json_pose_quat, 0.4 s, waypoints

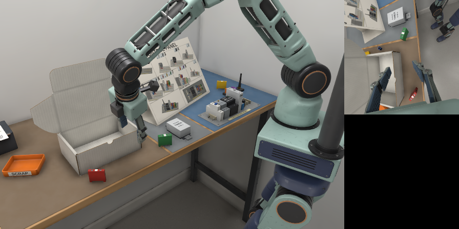R 453 313 134, 26 -33 -91, -94 12 -32, 73. Base. Camera -66 886 617, 47 -73 -49, -84 -54 0
{"arm": {"position": [0.453, 0.313, 0.134], "rotation": [0.006, 0.626, -0.749, 0.216], "gripper": 0.073}, "base": [0.000, 0.000, 0.000]}

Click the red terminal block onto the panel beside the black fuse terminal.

{"arm": {"position": [0.480, 0.418, 0.118], "rotation": [0.098, 0.802, -0.533, 0.251]}}
